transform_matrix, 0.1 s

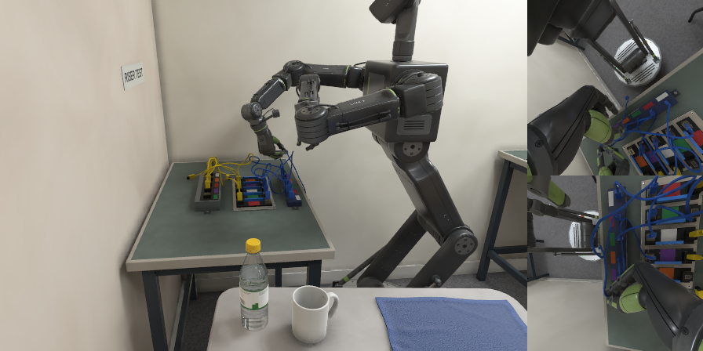R 393 -201 128, -65 -57 -50, 12 56 -82, 0, tips 15 36 125, 24 48 125, 6 50 127, -10 42 56, -22 42 51. L 327 -56 196, 51 -12 -85, 86 8 50, 12, tips 15 -28 124, 15 -66 125, 6 -43 74, -10 -40 66, -21 -39 59. Base. Camera 521 1203 553, -3 -94 -35, -100 4 -1
right matrix: -0.747 0.125 -0.653 0.393 0.595 0.565 -0.572 -0.201 0.297 -0.816 -0.496 0.128; gripper: 0.000; thumb: 0.015 0.036 0.125; index: 0.024 0.048 0.125; middle: 0.006 0.050 0.127; ring: -0.010 0.042 0.056; little: -0.022 0.042 0.051
left matrix: -0.008 0.860 0.509 0.327 0.990 0.079 -0.119 -0.056 -0.142 0.503 -0.852 0.196; gripper: 0.012; thumb: 0.015 -0.028 0.124; index: 0.015 -0.066 0.125; middle: 0.006 -0.043 0.074; ring: -0.010 -0.040 0.066; little: -0.021 -0.039 0.059
base: 0.000 0.000 0.000

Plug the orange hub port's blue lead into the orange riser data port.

right matrix: -0.738 0.116 -0.664 0.395 0.600 0.565 -0.567 -0.202 0.309 -0.817 -0.486 0.128; thumb: 0.017 0.056 0.119; index: 0.022 0.041 0.123; middle: 0.005 0.039 0.121; little: -0.021 0.041 0.052
left matrix: 0.049 0.816 0.576 0.329 0.993 0.024 -0.117 -0.069 -0.109 0.577 -0.809 0.190
